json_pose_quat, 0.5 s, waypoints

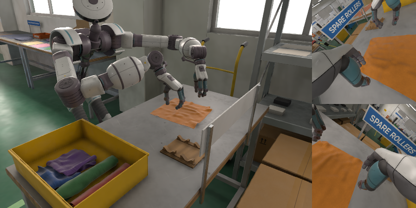R 810 -34 956, 0 -1 -100, 100 3 0, 50, tips 21 23 153, 30 93 155, 6 93 155. L 817 233 941, -1 0 -100, -77 64 1, 52, tips 21 -21 154, 30 -94 155, 6 -93 155. Base. Camera 1429 -954 1465, -57 71 -42, 78 63 1
{"right": {"position": [0.810, -0.034, 0.956], "rotation": [0.001, 0.697, 0.717, -0.003], "gripper": 0.050, "thumb": [0.021, 0.023, 0.153], "index": [0.030, 0.093, 0.155], "middle": [0.006, 0.093, 0.155]}, "left": {"position": [0.817, 0.233, 0.941], "rotation": [0.005, 0.423, -0.906, -0.002], "gripper": 0.052, "thumb": [0.021, -0.021, 0.154], "index": [0.030, -0.094, 0.155], "middle": [0.006, -0.093, 0.155]}, "base": [0.000, 0.000, 0.000]}

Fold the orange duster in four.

{"right": {"position": [0.804, -0.023, 0.925], "rotation": [0.002, 0.691, 0.723, -0.003], "index": [0.029, 0.093, 0.155]}, "left": {"position": [0.805, 0.228, 0.933], "rotation": [0.001, 0.562, -0.827, -0.001], "gripper": 0.051, "thumb": [0.022, -0.022, 0.153], "index": [0.030, -0.094, 0.154], "middle": [0.006, -0.093, 0.154]}}
